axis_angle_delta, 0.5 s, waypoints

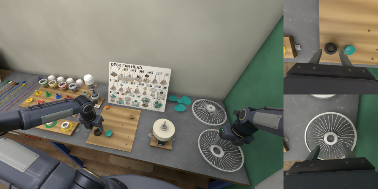R 386 -339 103, -1 0 -100, -2 -100 0, 74. L 359 349 53, 0 0 -100, -1 -100 0, 60. Base. Camera 52 16 712, 69 14 -71, 19 -98 0

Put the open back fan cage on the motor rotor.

right position: 0.0 0.0 -8.4; rotation: -0.39 -0.48 0.79 0.7
left position: 0.0 0.0 0.0
base: 0.0 0.0 0.0
